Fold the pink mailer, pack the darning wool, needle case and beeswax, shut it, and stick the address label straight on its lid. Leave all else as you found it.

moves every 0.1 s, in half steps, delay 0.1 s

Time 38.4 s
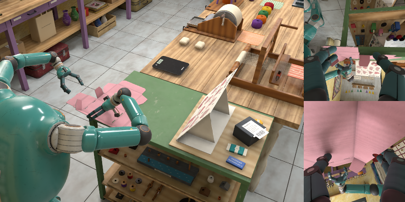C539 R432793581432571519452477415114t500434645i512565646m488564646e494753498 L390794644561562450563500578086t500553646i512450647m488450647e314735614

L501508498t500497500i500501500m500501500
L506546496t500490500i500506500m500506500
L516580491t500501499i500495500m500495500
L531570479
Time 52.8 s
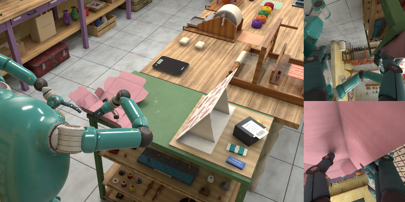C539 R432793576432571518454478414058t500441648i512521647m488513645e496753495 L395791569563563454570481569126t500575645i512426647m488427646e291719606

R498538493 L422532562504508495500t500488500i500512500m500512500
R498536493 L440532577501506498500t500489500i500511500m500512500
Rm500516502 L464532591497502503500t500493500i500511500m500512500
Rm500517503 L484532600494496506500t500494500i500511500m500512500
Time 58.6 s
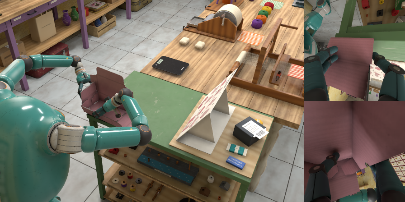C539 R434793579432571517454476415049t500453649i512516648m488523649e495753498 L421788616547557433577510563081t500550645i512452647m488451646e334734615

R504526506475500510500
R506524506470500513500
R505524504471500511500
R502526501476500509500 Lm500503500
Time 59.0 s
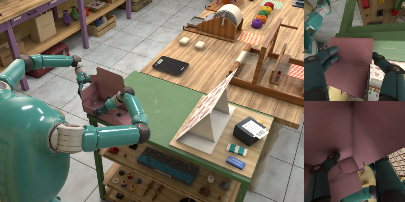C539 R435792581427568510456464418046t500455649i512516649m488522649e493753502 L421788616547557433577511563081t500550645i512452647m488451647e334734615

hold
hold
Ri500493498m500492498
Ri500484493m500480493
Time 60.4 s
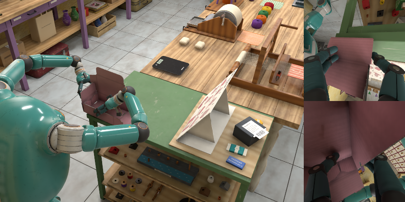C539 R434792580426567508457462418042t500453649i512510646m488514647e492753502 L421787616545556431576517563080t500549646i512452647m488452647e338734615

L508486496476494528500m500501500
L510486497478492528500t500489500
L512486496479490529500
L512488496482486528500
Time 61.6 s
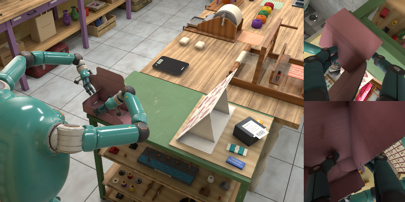C539 R434792580426567508457462418042t500453649i512510646m488514647e492753502 L427782615554555436526561575081t500549645i512452647m488452647e332726616

L509506480514468496500m500501500
L507510479520472496500m500498499
L507514479525478496500
L505516480528486497500t500489501m500498500
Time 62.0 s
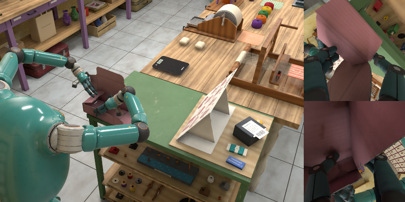C539 R434792580426567508457462418042t500453649i512510646m488514647e492753502 L429783613568560458509549586081t500549645i512450647m488453647e322720616

R504530501 L501518479530494498500i500502500
L500518481533502503500
L498520482528506510500i500502500
L497524490515506518500t500489500
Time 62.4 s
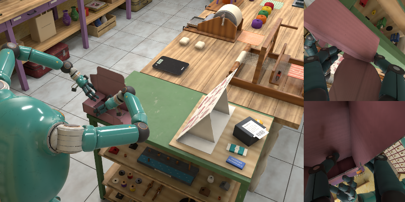C539 R434792580426567508457462418042t500453649i512510646m488514647e492753502 L430785612570567476506527596081t500550646i512451646m488451647e323711615

L494528498500504525500
L494532506486498529500
L493532508478494526500
L494526506481496517500t500492500i500503501
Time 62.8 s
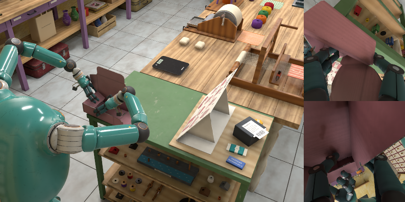C539 R434792580426567509457462418042t500453649i512510646m488514647e492753502 L430788613559577475503529596079t500547646i512449646m488451647e331709615

L494520500491498507500t500493500i500505501
Lt500495500i500507501
Lt500496500i500508501
L491516497496498505500t500499500i500503501m500504500
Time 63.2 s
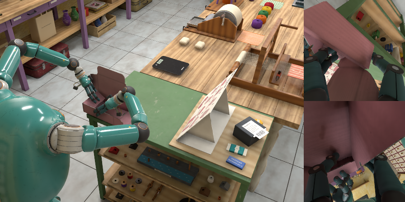C539 R434792580426567509457462418042t500453649i512510646m488514647e492753502 L430789613556578472500533594079t500546646i512448646m488451647e332709615

L487516495498488512500t500502500i500501500m500505500
L482516496499476521500t500502500
L481510493500470523500m500505500
L484506497503470522500t500499500i500499500m500505500
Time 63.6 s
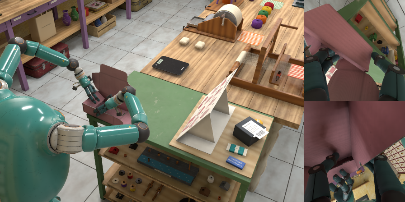C539 R434792580426567509457463418042t500453649i512510646m488514647e492753502 L427790613551584480483532593080t500549646i512448646m488456647e335701613

L485504501503470522500m500505500
L487506502503470522500m500505500e558430467
L487504500505470521500i500501500m500505500e562432462
L488502498506470519500m500505500e559438459
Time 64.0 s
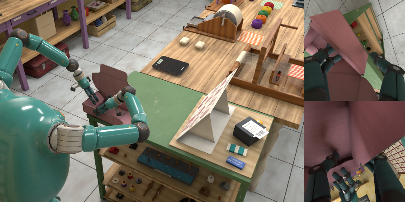C539 R434792580426567509457462418042t500453649i512510646m488514647e492753502 L424790612542590492461527588079t500549646i512446646m488461647e345686607

L488504498507470517500t500499500m500501500e559446457
L488502498509470516500t500493500i500506501m500504499e561450453
L487504495509468518500m500505499e556460454
L489502496507468517500m500506499e547472461
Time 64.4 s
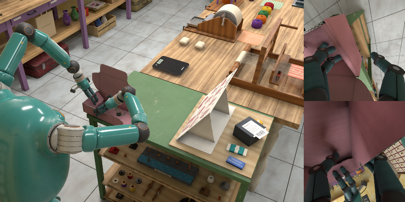C539 R434792580426567509457463418042t500453649i512510646m488514647e492753503 L421789611531595507437515577073t500545646i512449647m488461647e357676597

L487512495507472517500t500496499i500505500m500507499e541488472
L489516494509476518500t500496500i500505500m500508500e546494471
L492520493509480516500t500496500i500505500m500508500e545500475
L494522494507484515500t500495500i500505500m500509500e538506481
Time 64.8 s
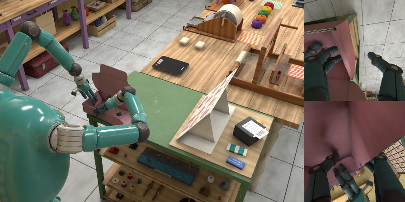C539 R434792580426567509457463418042t500453649i512510646m488514647e492753502 L419791610519597517424504565065t500541645i512454647m488464646e366674591

L496516499503490510500t500494499i500506499m500509499e522506491
Lt500493499i500506499m500510499e506506500
Lt500492499i500507500m500511499
L501504504500500500500t500492499i500507500m500512498
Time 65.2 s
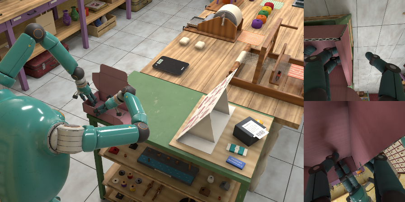C539 R434792580426567509457463418042t500453649i512510646m488514647e493753502 L418793609513597520420498561052t500534645i512461646m488470646e369675590

L502500505t500492499i500508500m500512499
Lt500492499i500509499m500513498
Lt500492499i500509499m500513498
Lt500491499i500509499m500515497
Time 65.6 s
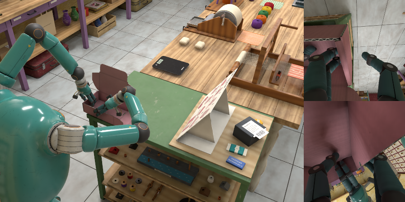C539 R434792580426567509457463418042t500452649i512509646m488514647e493753503 L418793608513597520421498561033t500523643i512471646m488477647e369675589

Lt500491498i500508499m500516496
Lt500491498i500508499m500518496
Lt500492498i500508498m500519495
Lt500493498i500509498m500519494
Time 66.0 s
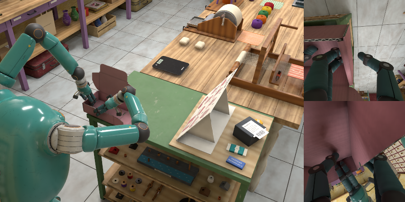C539 R434792580426567509457463418042t500452649i512509646m488513647e492753503 L419793608514597520421499561017t500513641i512478645m488481647e369675589

Lt500493498i500510498m500520494
Lt500494498i500510498m500521493
Lt500494498i500510497m500521493
Lt500494498i500511497m500521492
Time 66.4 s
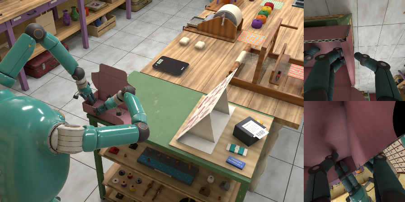C539 R434792581426566509458463417042t500449649i512506645m488511646e492753503 L419793608514597520421499561006t500507640i512482645m488486647e369675589

Lt500494498i500511497m500521492
Lt500493497i500512496m500522491
Lt500492497i500512496m500523491
Lt500491496i500513495m500523490
Lt500490495
Li500514495m500524489
Lt500489494m500525488
Li500515494
Lt500488493m500526488
Lt500487492i500516493m500527487
Lt500486492
Li500517493m500528486
L494504506t500489494i500513495m500522490
L496504505t500496498i500505498m500508497
L501504503t500501500i500499500m500499500
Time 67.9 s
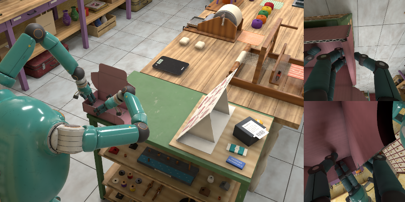C539 R434791581425566509458463417042t500449649i512506645m488510646e492753503 L419792608514597520421499561004t500506640i512483645m488487648e369675589

Lt500502500i500498500m500498500
Lt500503500i500498500m500498500
Lt500502500
Lt500501500i500499500
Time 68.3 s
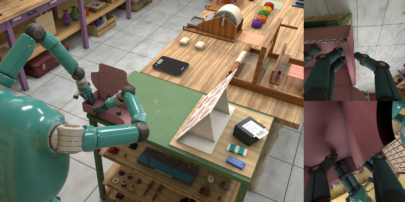C539 R434791581426566509458463417041t500449649i512506645m488510646e492753503 L419793608513597520420498560010t500508641i512480646m488483648e369675589

hold
Lm500501499
hold
hold
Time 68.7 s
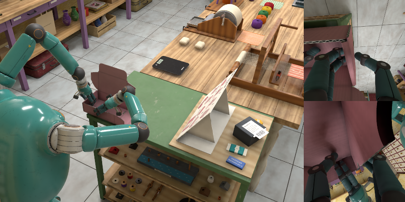C539 R434791581426566509458463417041t500449649i512506645m488510646e492753503 L419793608513597520420498560011t500509641i512479646m488483648e369675589

L509494505495496502500i500501499
L513482506492490506500
L512472508489490507500m500502499
L511466506487492506500
